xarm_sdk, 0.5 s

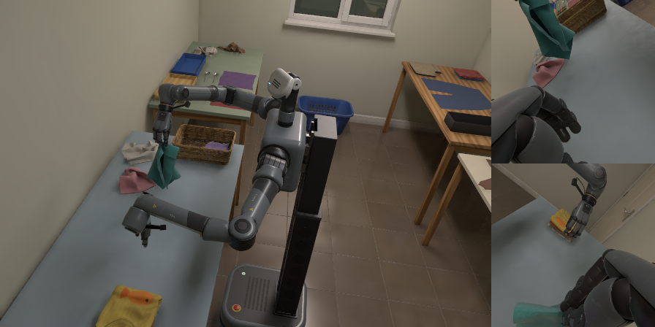R 556 -13 1142, 0 -1 -100, 4 100 -1, 0, tips 16 40 123, 24 51 125, 6 52 125, -13 47 121. L 502 403 973, 0 -1 -100, -30 95 -1, 35, tips 17 -21 123, 26 -73 124, 6 -73 124, -15 -73 121. Base. Camera 62 1423 2098, 7 -82 -57, -98 -15 9
right.set_servo_cartesian([556.4, -13.1, 1142.4, -179.5, 0.2, 177.9])
right.set_gripper_position(0)
right.move_thumb(16.0, 39.8, 123.3)
right.move_index(23.8, 50.8, 125.1)
right.move_middle(5.6, 52.3, 124.7)
right.move_ring(-12.6, 47.3, 121.2)
left.set_servo_cartesian([502.2, 402.8, 973.2, -179.6, -0.1, -162.4])
left.set_gripper_position(314)
left.move_thumb(16.9, -21.0, 123.2)
left.move_index(25.9, -73.2, 124.3)
left.move_middle(5.6, -72.8, 124.5)
left.move_ring(-14.9, -72.7, 121.1)
base.move(0.0, 0.0, 0.0)

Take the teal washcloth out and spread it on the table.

right.set_servo_cartesian([545.0, 62.2, 1150.8, -179.6, 0.3, 177.9])
right.move_thumb(21.1, 68.1, 109.5)
right.move_index(21.9, 31.9, 116.4)
right.move_middle(5.6, 42.8, 119.8)
right.move_ring(-12.2, 47.5, 121.3)
left.set_servo_cartesian([502.1, 402.9, 973.1, -179.6, -0.1, -162.4])
left.set_gripper_position(313)
left.move_thumb(16.8, -20.7, 123.2)
left.move_index(25.7, -73.4, 124.2)
left.move_middle(5.6, -72.5, 124.4)
left.move_ring(-14.8, -72.3, 120.8)
